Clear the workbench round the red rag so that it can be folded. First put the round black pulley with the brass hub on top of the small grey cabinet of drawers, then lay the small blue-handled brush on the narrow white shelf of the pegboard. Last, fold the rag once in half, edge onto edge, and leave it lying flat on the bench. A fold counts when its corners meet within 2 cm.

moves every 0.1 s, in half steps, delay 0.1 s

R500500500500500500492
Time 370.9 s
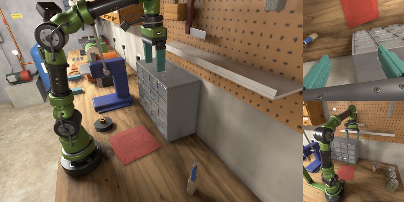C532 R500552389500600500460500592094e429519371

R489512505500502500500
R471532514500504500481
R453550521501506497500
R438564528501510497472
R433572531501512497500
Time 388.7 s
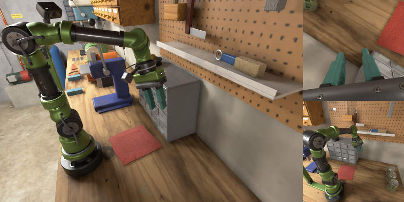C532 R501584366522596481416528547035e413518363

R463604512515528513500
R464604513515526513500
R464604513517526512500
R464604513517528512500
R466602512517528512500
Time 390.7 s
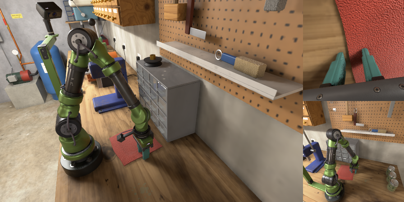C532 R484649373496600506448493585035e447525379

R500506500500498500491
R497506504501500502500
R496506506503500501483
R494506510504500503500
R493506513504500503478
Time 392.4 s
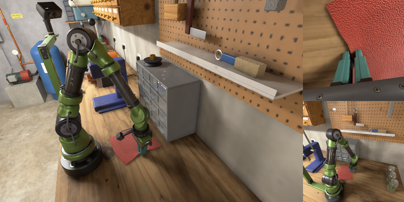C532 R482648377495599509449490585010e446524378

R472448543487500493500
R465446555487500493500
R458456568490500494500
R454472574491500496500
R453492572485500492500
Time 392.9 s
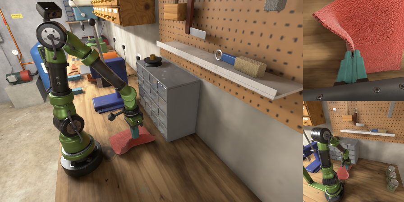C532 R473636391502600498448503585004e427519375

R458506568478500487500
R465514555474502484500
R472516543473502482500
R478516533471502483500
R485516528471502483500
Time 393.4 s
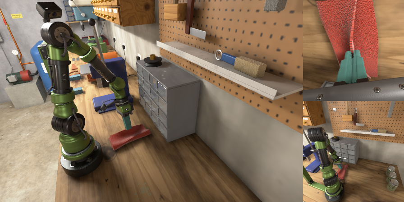C532 R463638406515596475450529581004e425520383

R488518521471500483500
R490516516473500482500
R491514513473500482500e503530565
R493514513474500484500e510532560
R495510507479500486500e508528547
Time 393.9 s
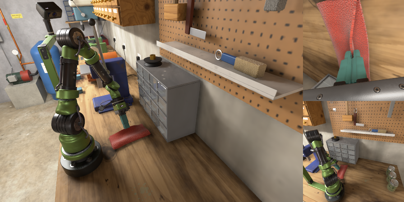C532 R460642411530582451457557570004e425527403

R497506504486500489500e505520533
R499504503e502512517
hold
R500500500498500501500
hold
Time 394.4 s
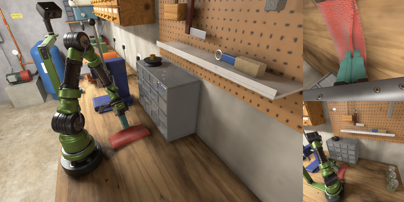C532 R460644412535575444461566564004e426531411

hold
R500500500500500500518
hold
Re509498496
hold
hold
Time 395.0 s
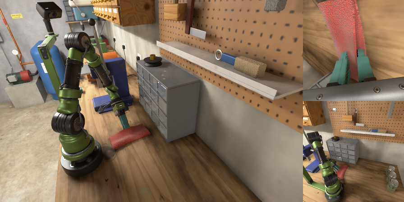C532 R460644412535575443461566564022e427532411

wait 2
R500498500
R499494503501500502508
R494476510503502505500
R487456515505504511519
R492448506510504520500
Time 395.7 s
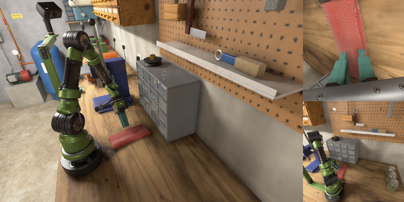C532 R459640414532577444460564565022e427530409

R498450492513506527530
R503452483515508530500
R505452482515508530515
R505452482513508531500
R505452482513508531511
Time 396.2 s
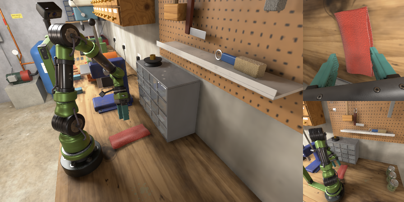C532 R459626411507589454450543575064e427522390

R505452482515508530500
R505452482515508530510
R505454484514506529500
R504456485512506528505
R503464487511504521500
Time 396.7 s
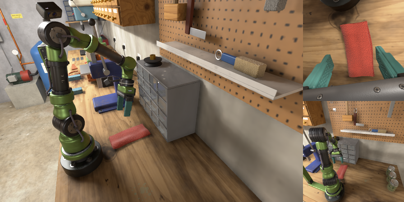C532 R460614407481592466447519583085e426519379

R503474492508504516500
R500486496
hold
R500500500
hold
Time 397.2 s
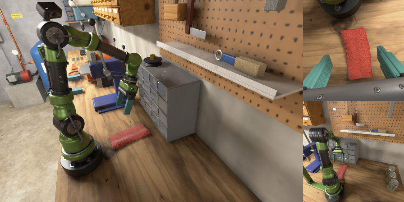C532 R460608405469591473448508585090e425519377

hold
hold
hold
hold
hold
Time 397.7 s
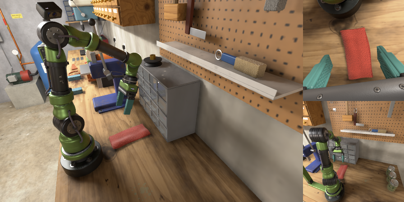C532 R460608405469591473448508585090e426519377

hold
hold
hold
hold
hold
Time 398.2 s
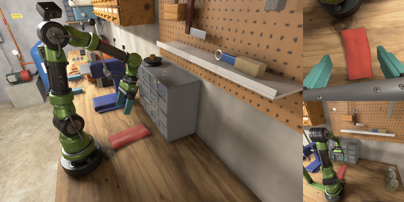C532 R460608405469591473448508585090e426519377

done
